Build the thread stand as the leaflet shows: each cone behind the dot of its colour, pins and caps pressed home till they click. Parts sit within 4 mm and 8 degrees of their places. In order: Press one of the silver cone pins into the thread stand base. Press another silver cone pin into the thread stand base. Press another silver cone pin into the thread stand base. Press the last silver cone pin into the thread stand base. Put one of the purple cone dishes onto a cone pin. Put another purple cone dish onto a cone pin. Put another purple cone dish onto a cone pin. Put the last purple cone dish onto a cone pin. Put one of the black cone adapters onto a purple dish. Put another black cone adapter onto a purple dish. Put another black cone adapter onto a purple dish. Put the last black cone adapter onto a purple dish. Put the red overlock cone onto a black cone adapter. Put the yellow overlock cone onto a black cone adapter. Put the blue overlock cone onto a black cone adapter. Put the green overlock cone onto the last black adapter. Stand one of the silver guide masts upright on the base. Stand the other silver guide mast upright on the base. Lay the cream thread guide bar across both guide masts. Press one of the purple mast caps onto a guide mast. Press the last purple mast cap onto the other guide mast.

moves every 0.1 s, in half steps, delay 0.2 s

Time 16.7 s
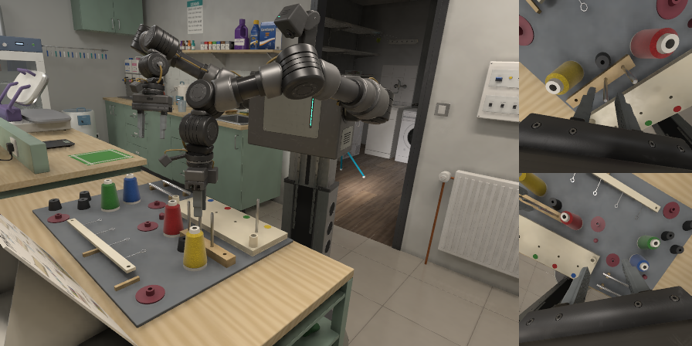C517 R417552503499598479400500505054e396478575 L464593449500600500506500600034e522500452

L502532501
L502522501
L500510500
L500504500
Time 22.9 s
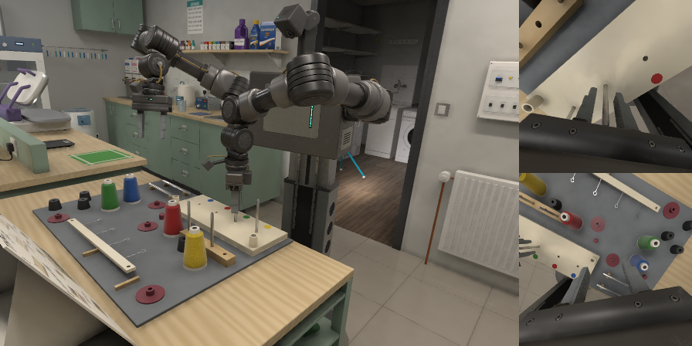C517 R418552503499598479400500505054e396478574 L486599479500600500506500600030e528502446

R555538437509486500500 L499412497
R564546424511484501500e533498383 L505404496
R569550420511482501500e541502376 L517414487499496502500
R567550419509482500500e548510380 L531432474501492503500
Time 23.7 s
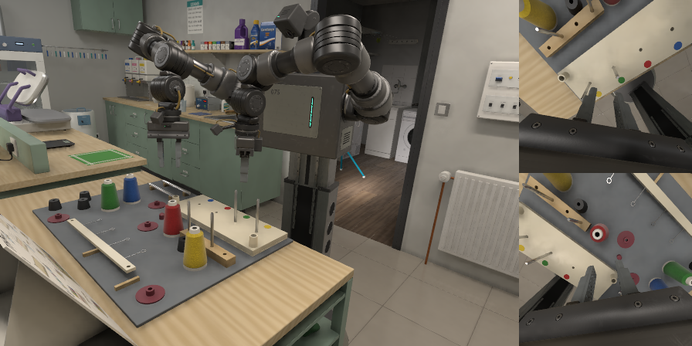C517 R440570476501600492401500485034e411481532 L495571471496600499497501600030e547482440

R559542430508484502500 L584464426499478506500e620482463
R549536443506488501500 L584468426499478506500e622490468
R532524461503492502500 L582468425499478506500e626480482
R518514476502494501500 L582470425498478508500e625476495
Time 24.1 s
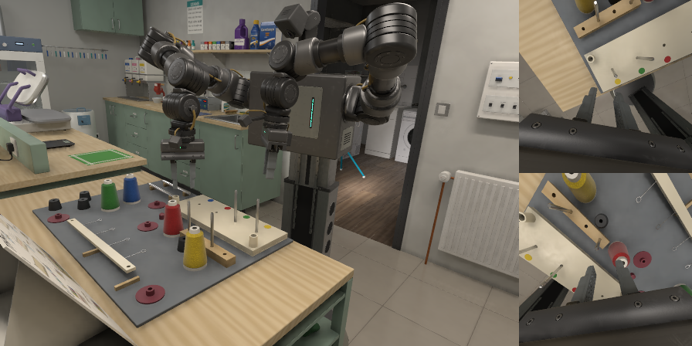C517 R453579461501600499403501474034e426487513 L512563455491600498482500598030e572478432

R508504491 L582472425498478508500e624486502
L582474425496478507500e619500501
L583474423497478505500e614508505
L582476425497478505500e607498518
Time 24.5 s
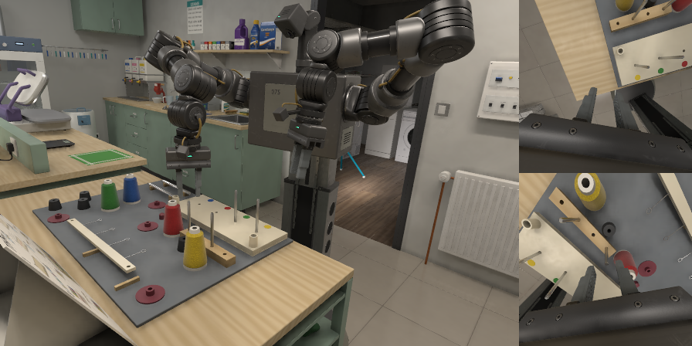C517 R455581458500600500404500471034e430489510 L529557439486599495466500594030e598475431

L574480432497480505500e594498521
L563482442497482505500e575504518
L542488462498488503500
L525494477497494501500
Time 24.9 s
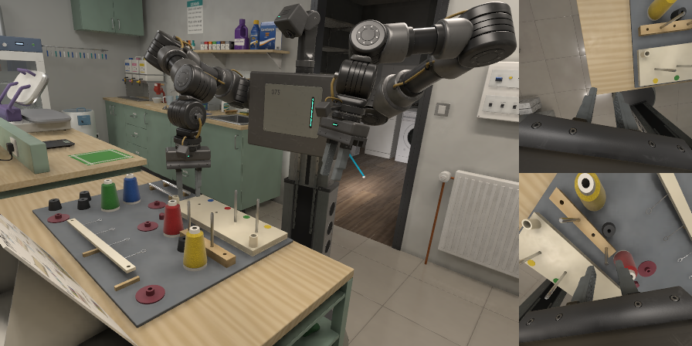C517 R455580458500600500404500471034e430489510 L545553425482598491453499589030e618476434

L509498489
hold
L499500502500498500500
hold
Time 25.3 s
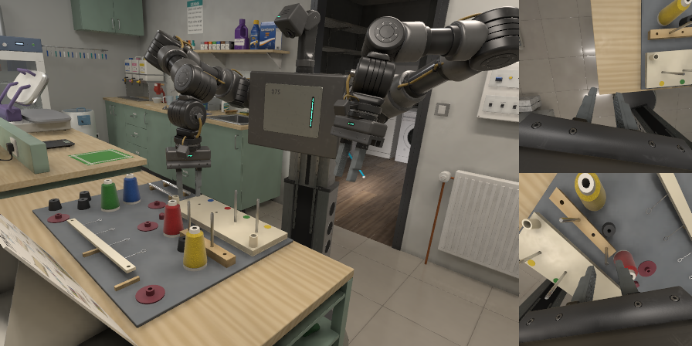C517 R455581458500600500404500471034e430489510 L548552422482598490451500587030e621477435

L500500500500500500500
R500514500
R498538499
R497560501
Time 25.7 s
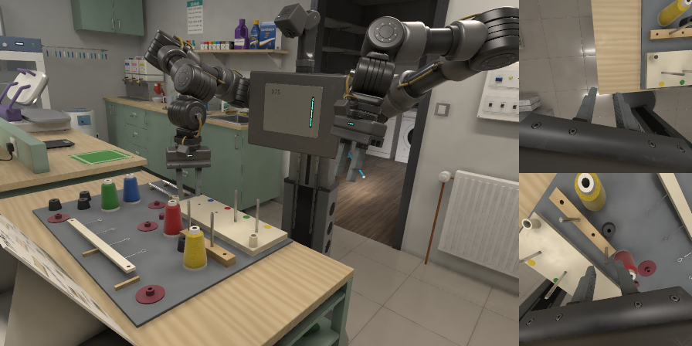C517 R455581458500600500404500471034e430489510 L548552422482598490451500587030e621477435

R497570501
R499566502
R500556500
R500540500
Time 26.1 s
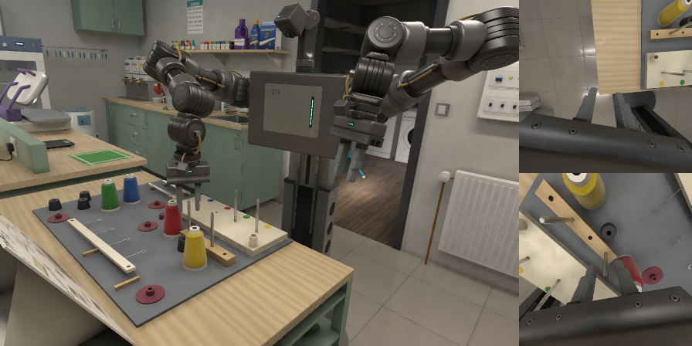C517 R455594458500600500404501471034e429498507 L548552422482598490451500587030e621477435

R502528501
R500516500
hold
hold
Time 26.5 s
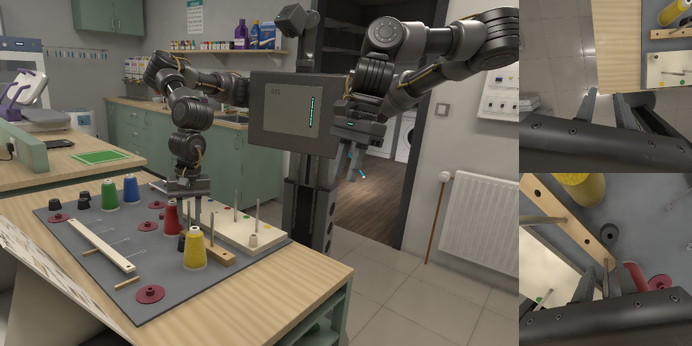C517 R455601458500600500404500471034e429503506 L548552422482598490451500587030e621477435

R501500503500500500466
hold
hold
hold
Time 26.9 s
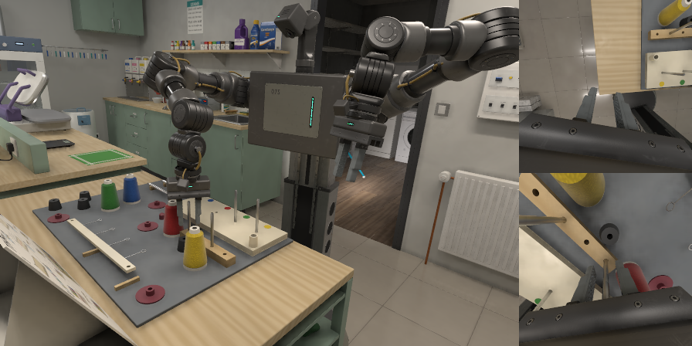C517 R455601458500600500404500471023e429503506 L548552422482598490451500587030e621477435

hold
R500500500
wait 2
R500478500
R500458500
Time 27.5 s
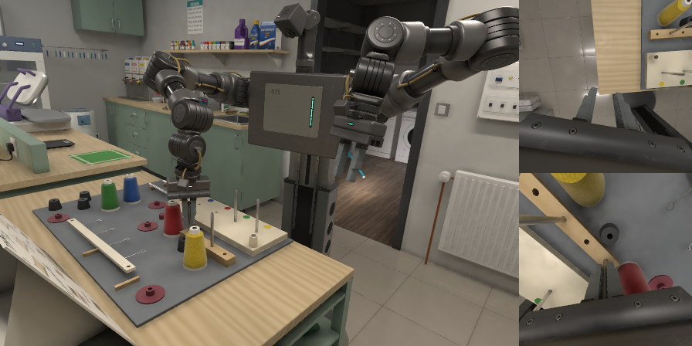C517 R455601458500600500404500471007e429503506 L548552422482598490451500587030e621477435

R501446503
R503448506
R503460511
R505476515
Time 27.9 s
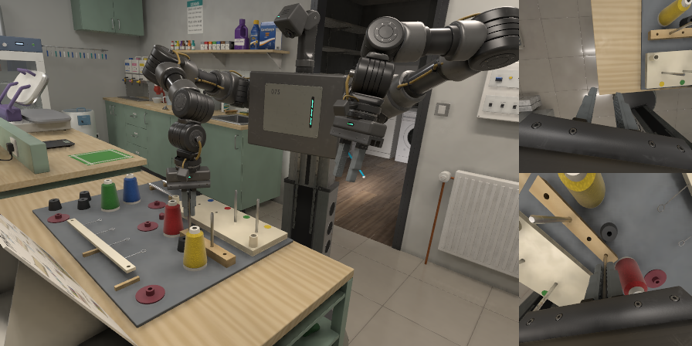C517 R455592458500600500404500471007e428497508 L548552422482598490451500587030e621477435

R508484523
R514488536
R524494560e481484521
R535504584e477488524 L501498503
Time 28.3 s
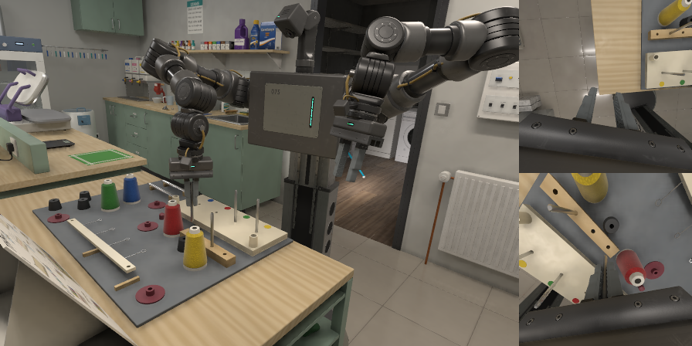C517 R457588463500600500404500471007e426493511 L548552422482598490451500587030e621477435

R538514595
R538522595
R533526583
R527524566
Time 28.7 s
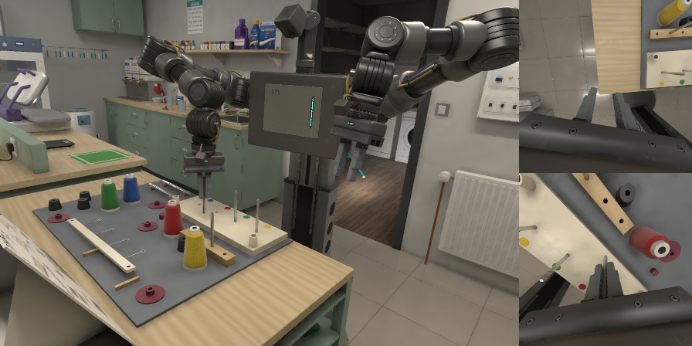C517 R464590481500600499404500471007e421493515 L548552422482598490451500587030e621477435

R519518543
R511510525
R505504512
hold
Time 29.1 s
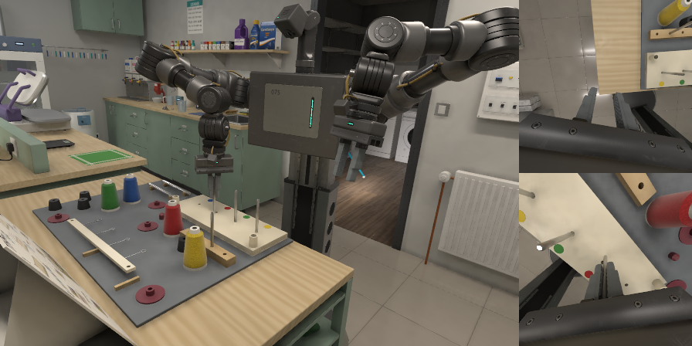C517 R468594491500600500404500471007e420496515 L548552422482598490451500587030e621477435

hold
hold
R502500508
R504502516
R503506518
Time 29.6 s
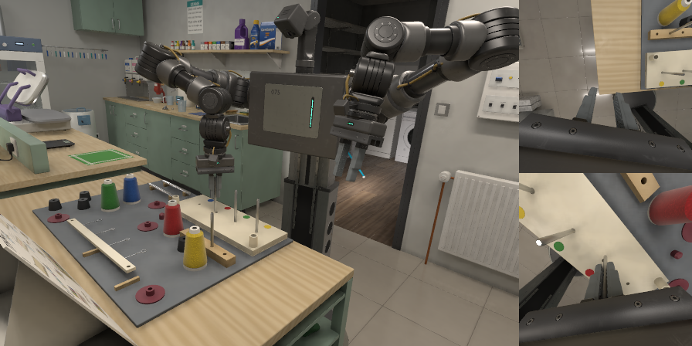C517 R469594491500600500404500471007e420496515 L548552422482598490451500587030e621477435

R502510513
R500514507
R501514503
R500510500
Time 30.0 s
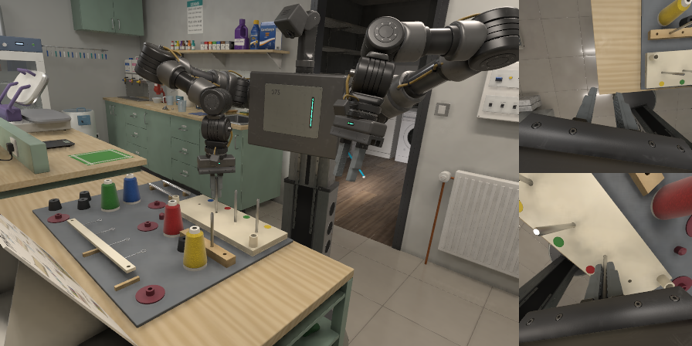C517 R469596494500600500404500471007e420497515 L548552422482598490451500587030e621477435

hold
R500500500
hold
hold
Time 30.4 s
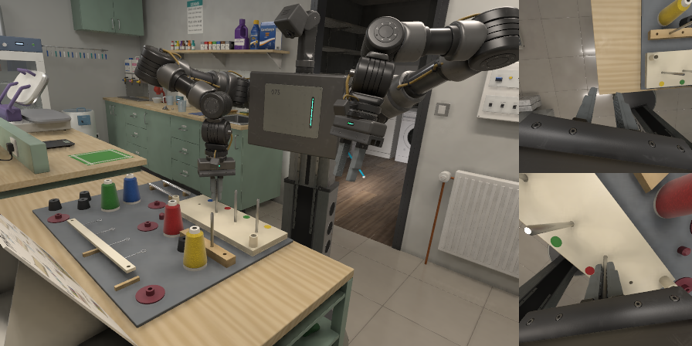C517 R469597495500600500404500471007e420498514 L548552422482598490451500587030e621477435

R500508500
R500514500
R500520500
R500518500
R500516500
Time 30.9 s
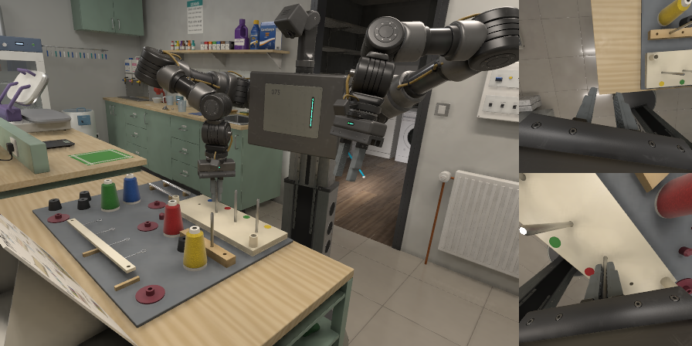C517 R469599495500600500404500471007e420500514 L548552422482598490451500587030e621477435

R500510500500500500500
hold
hold
R498506499
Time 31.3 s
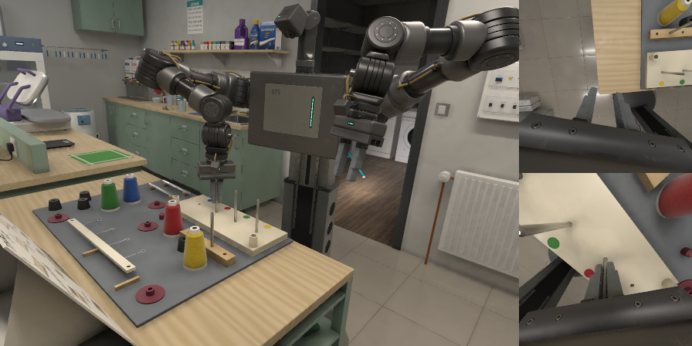C517 R469600495500600500404500471007e420501513 L548552422482598490451500587030e621477435

R498502499
R498498499e502490501
R500496500
hold
hold
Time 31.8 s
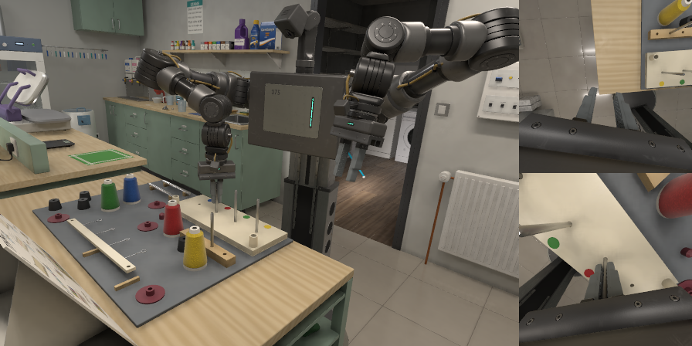C517 R469600495501600500404501471007e420500514 L548552422482598490451500587030e621477435

R500496500500500500523
hold
hold
hold
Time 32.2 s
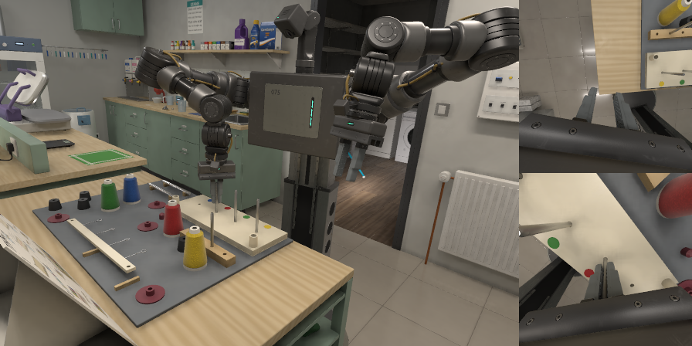C517 R469600495500600500404500471009e420500514 L548552422482598490451500587030e621477435

hold
hold
R500484500
R500456500
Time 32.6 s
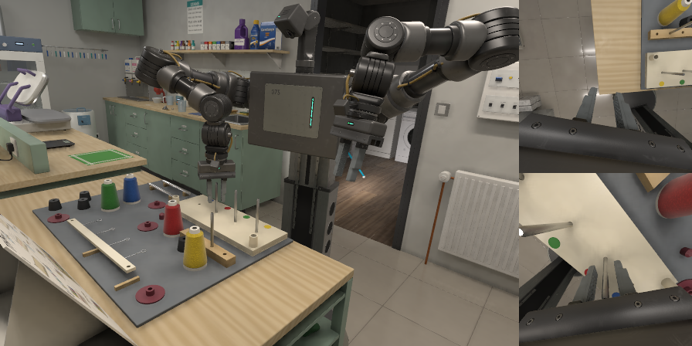C517 R469599495500600500404500471030e420499514 L548552422482598490451500587030e621477435

R500428500
R501410503
R500416500500500500504
R500440496
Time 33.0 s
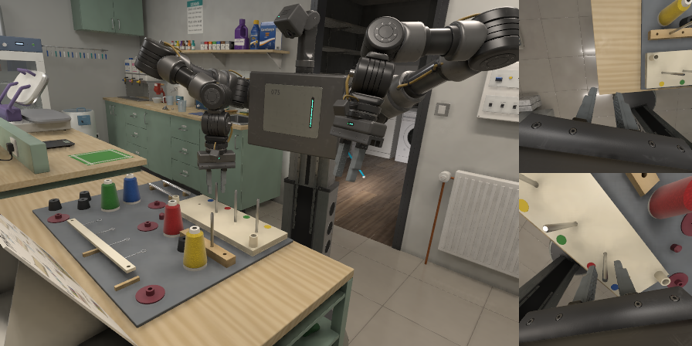C517 R469587495500600500404500471030e420489518 L548552422482598490451500587030e621477435

R499464490502502501500
R500476484
R502484469500506500500
R505484443500512500500e523488483
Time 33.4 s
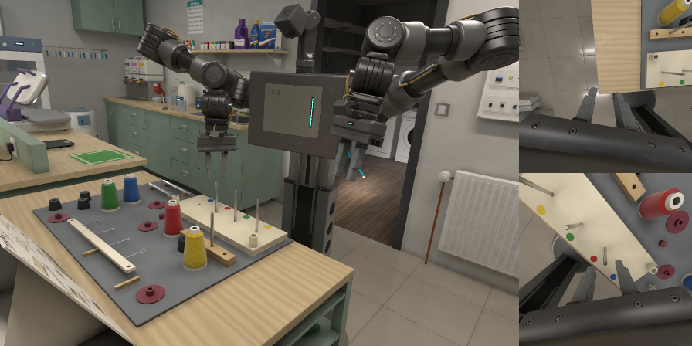C517 R469577493500600500404500472034e421482521 L548552422482598490451500587030e621477435

R507488419500516500500
R509494399500518500500
R509504392500520500500
R508512389500520500500
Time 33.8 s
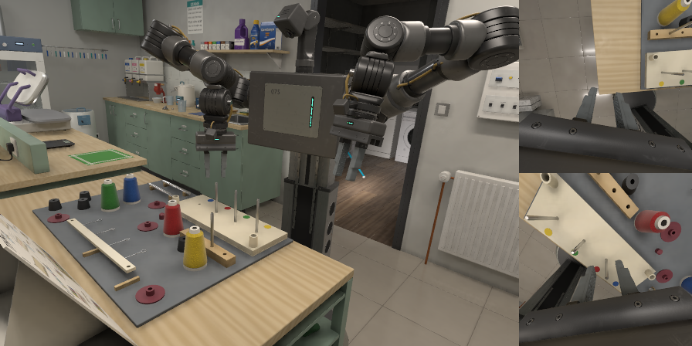C517 R470575478500600500402500482034e427482515 L548552422482598490451500587030e621477435

R507516391497520501500
R507518391497520501500
R506520400499518502500
R506520413499516502500
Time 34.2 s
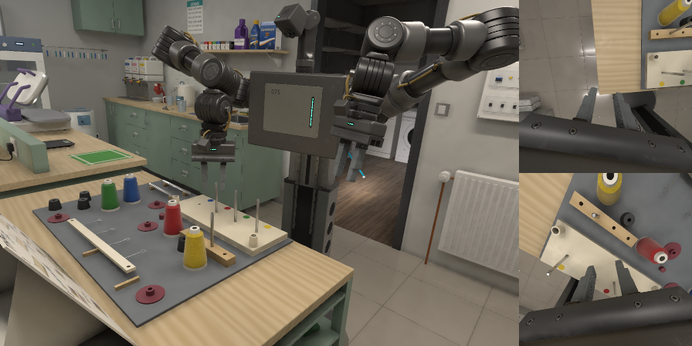C517 R472577455500600501400500496034e440487504 L548552422482598490451500587030e621477435

R504516436497512501500
R503510458497508501500
R500506479
hold
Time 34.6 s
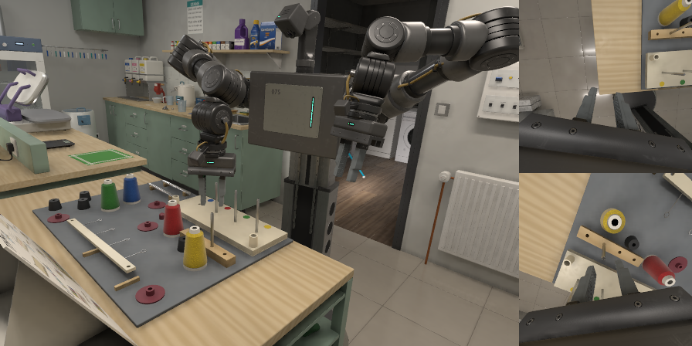C517 R473580441500600500400500505034e452493497 L548552422482598490451500587030e621477435

hold
hold
hold
R500524500
R500550500
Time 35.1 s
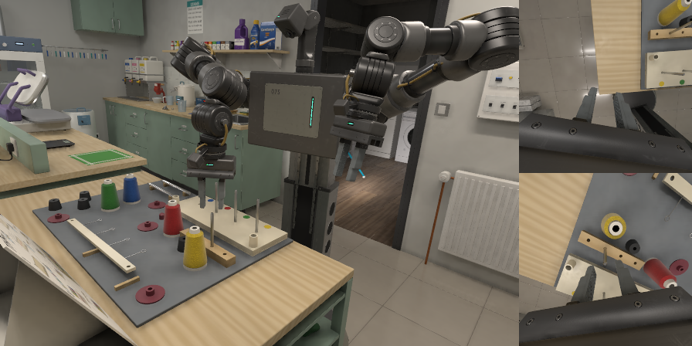C517 R473581440500600500400500506034e452493497 L548552422482598490451500587030e621477435

R500570500
R501570498
R501562498
R500548500
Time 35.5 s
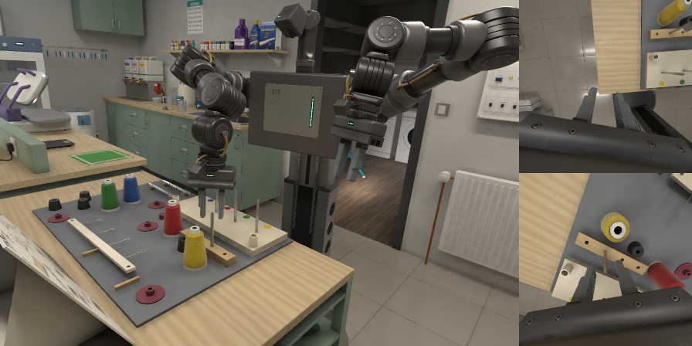C517 R473591440500600500400500506034e452502495 L548552422482598490451500587030e621477435

R499534502
R499522502
R499510502
R500504500
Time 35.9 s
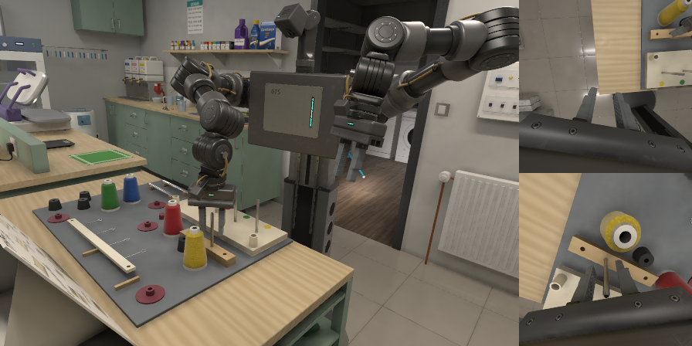C517 R473600440500600500400500506034e452507494 L548552422482598490451500587030e621477435

R500500500
R500500500500500500466
hold
hold
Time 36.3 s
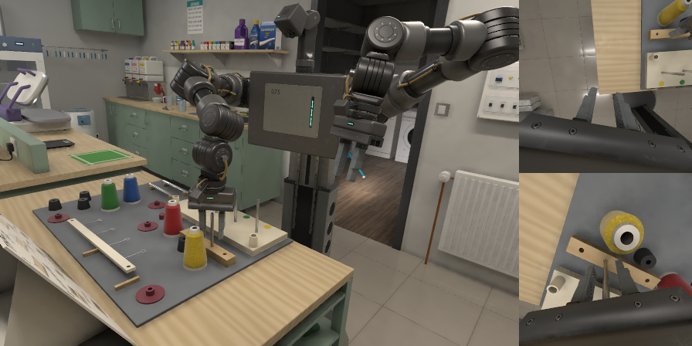C517 R473601440500600500400500506034e452508494 L548552422482598490451500587030e621477435

hold
hold
hold
hold
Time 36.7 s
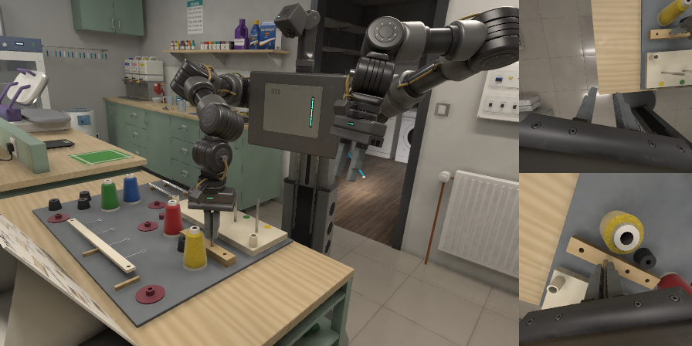C517 R473601440500600500400500506007e452508494 L548552422482598490451500587030e621477435

hold
R500476500
R499454502
R498442508
R495448520e481454517
R488458546
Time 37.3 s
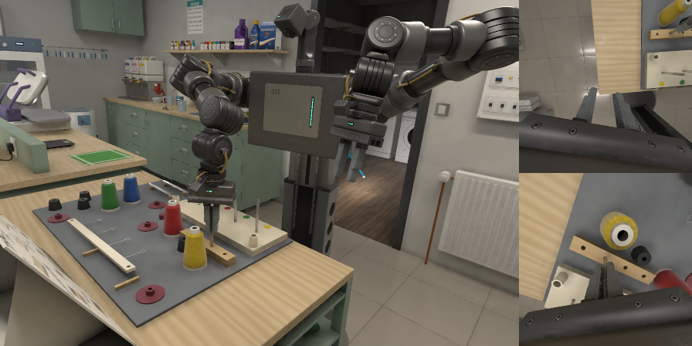C517 R473594441500600500400500506007e451502495 L548552422482598490451500587030e621477435

R479470573
R470484596
R467496610
R466504612
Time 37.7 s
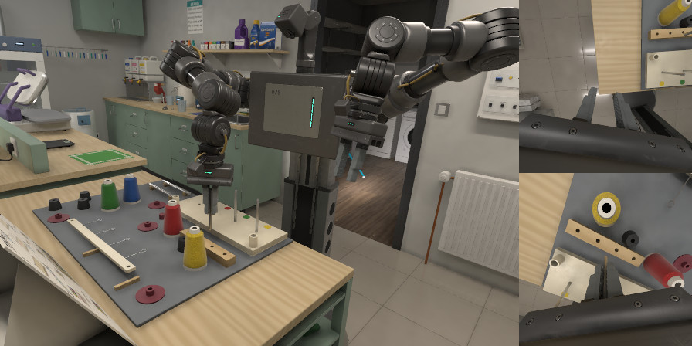C517 R469588454499600499400499506007e438495502 L548552422482598490451500587030e621477435

R468508613
R468512613e428496558
R470516612e435498557
R468518613e439504558
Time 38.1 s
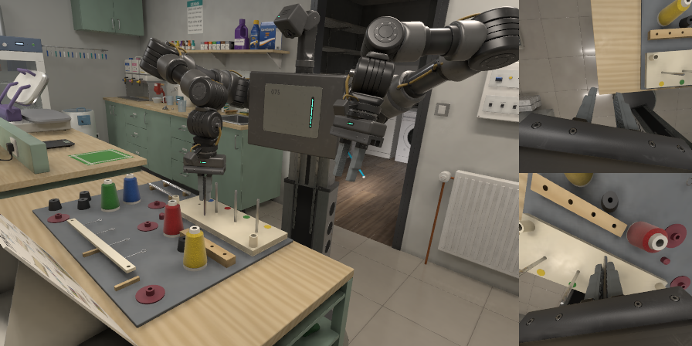C517 R462589476500600499400500506007e422493514 L548552422482598490451500587030e621477435

R469520611e442510557
R472516597e450510552
R477516581e462510543
R484512556
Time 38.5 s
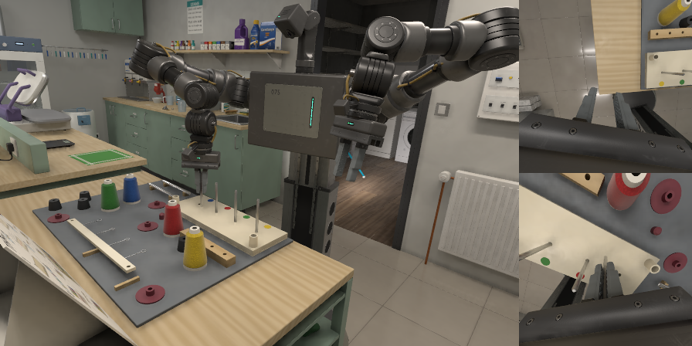C517 R456593498500600499400500506007e410495526 L548552422482598490451500587030e621477435

R491506532
R497502514
hold
hold
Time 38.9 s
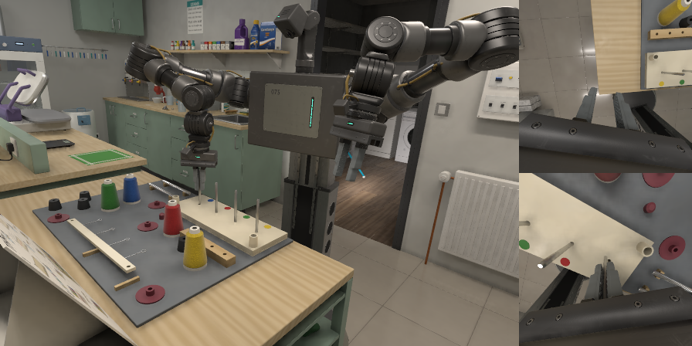C517 R454594506500600500400500506007e406496530 L548552422482598490451500587030e621477435

hold
R498500508
R496502516
R495508518
R495512513
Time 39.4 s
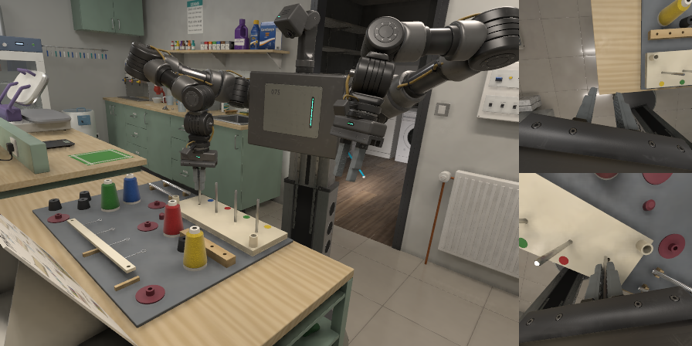C517 R453594508500600500400500506007e405496531 L548552422482598490451500587030e621477435

R499514506
R499512502
R500508500
hold
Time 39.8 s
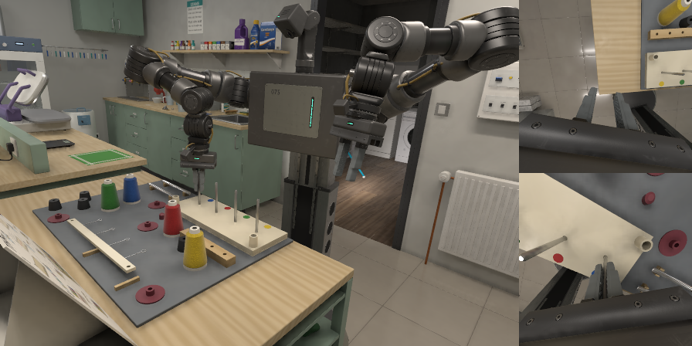C517 R453597510500600500400500506007e405498531 L548552422482598490451500587030e621477435

hold
R500508500
R500516500
R500520500
R500518500
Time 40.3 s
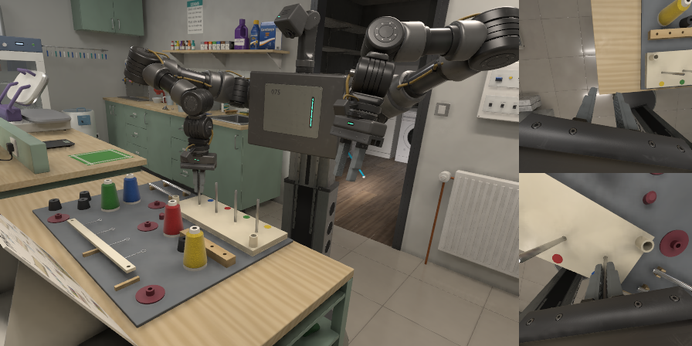C517 R453598510500600500400500506007e404500531 L548552422482598490451500587030e621477435

R500516500
hold
hold
R500502500
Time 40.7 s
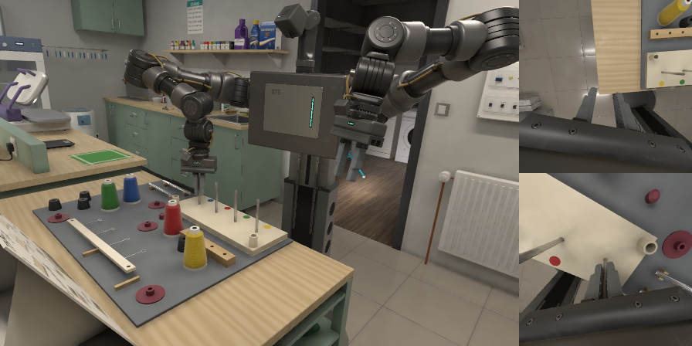C517 R453600510499600500400499506007e404501530 L548552422482598490451500587030e621477435

R498498499
R500496500
R500496500
hold
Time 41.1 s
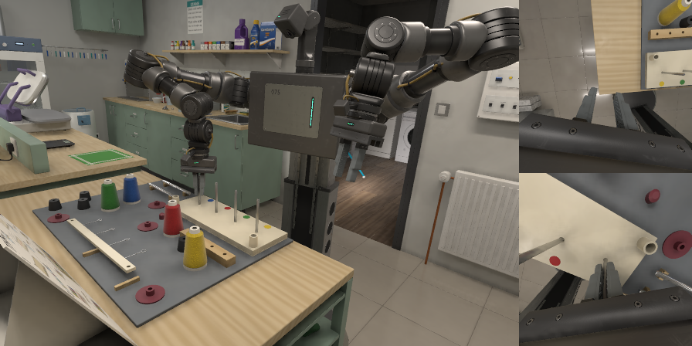C517 R453600510500600500400500506007e404501531 L548552422482598490451500587030e621477435

hold
hold
R500496500500500500523
hold
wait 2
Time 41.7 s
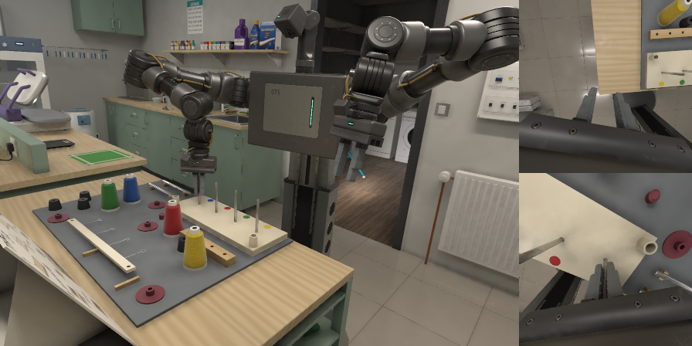C517 R453600510500600500400500506007e404501531 L548552422482598490451500587030e621477435

hold
hold
R500486500
R500458500
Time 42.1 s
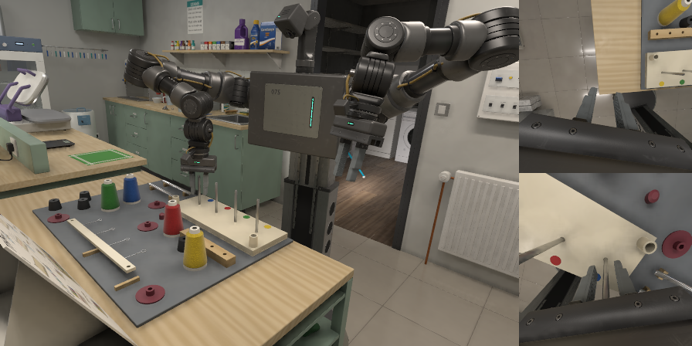C517 R453600510500600500400500506030e404501531 L548552422482598490451500587030e621477435

R500428500
R502408501e509418533
R500414500500500500512e508424534
R497440498e505450528
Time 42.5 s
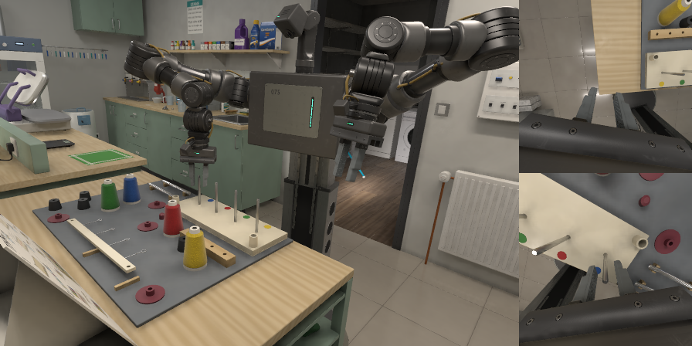C517 R453587510500600500400500506030e405490535 L548552422482598490451500587030e621477435

R492464491498498499500
R487482486496494500500
R475494474491488500500
R459506456486482501500
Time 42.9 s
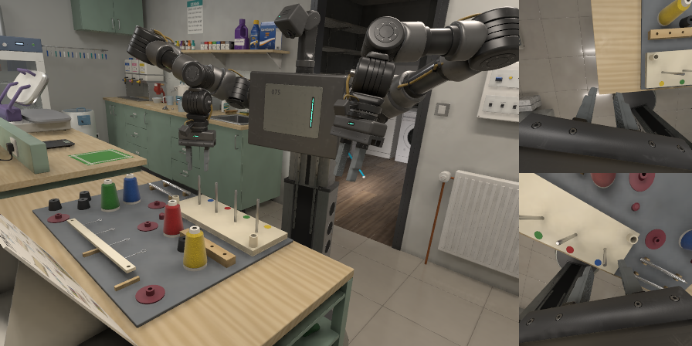C517 R451578508500600498400500504042e405483540 L548552422482598490451500587030e621477435

R446518441479476500500
R438530435476472498500
R437540434476472498500e462554538
R435546433477472496500e466560536
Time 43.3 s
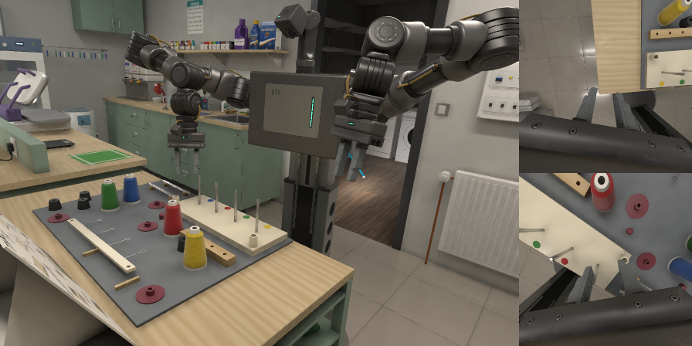C517 R442580497502599486401500488042e399490546 L548552422482598490451500587030e621477435

R437548432475472495500e467564537
R439550433474472492500e473562535
R442550437476474493500e480556528
R448544445481476494500e485552519
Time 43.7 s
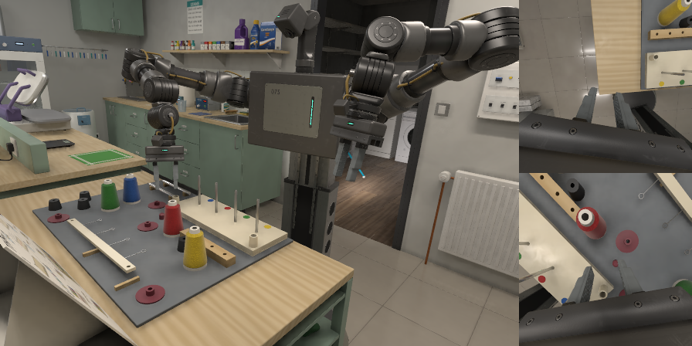C517 R429590483510595471405501469042e393502553 L548552422482598490451500587030e621477435

R462534458484482496500
R478522474489488496500
R489512487
hold
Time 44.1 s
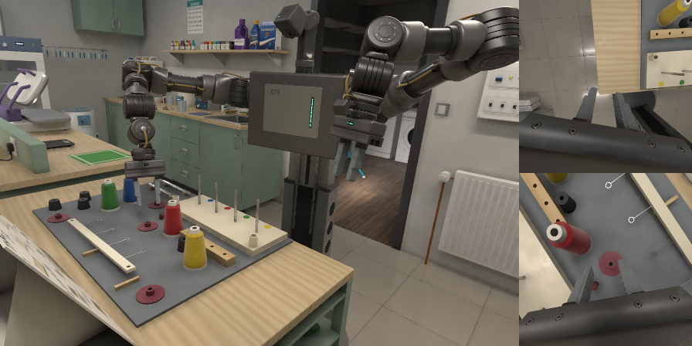C517 R421597475518591463410500456042e391510555 L548552422482598490451500587030e621477435

hold
hold
hold
R501524498
R501550498
